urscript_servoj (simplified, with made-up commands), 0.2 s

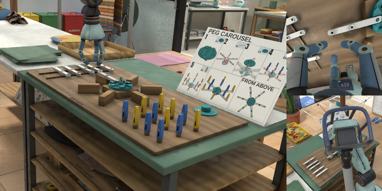R joints 7 23 109 0 37 131, 470 -58 950, 8 -2 -100, -74 -67 -4, 37, tips 0 -26 147, 23 13 147, -23 13 147. Torso joints 285. Base. Camera -285 -1265 1302, 61 72 -32, 78 -63 8
servoj([0.1146, 0.4004, 1.8997, 0.0086, 0.6388, 2.2879])
rq_move(189)
set_thumb([0.000, -0.026, 0.147])
set_index([0.023, 0.013, 0.147])
set_middle([-0.023, 0.013, 0.147])
set_torso([0.285])
set_base([0.000, 0.000, 0.0000])

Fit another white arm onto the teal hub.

servoj([0.0692, 0.3851, 1.9264, -0.0017, 0.6380, 1.9909])
rq_move(190)
set_thumb([0.000, -0.027, 0.147])
set_middle([-0.022, 0.013, 0.147])
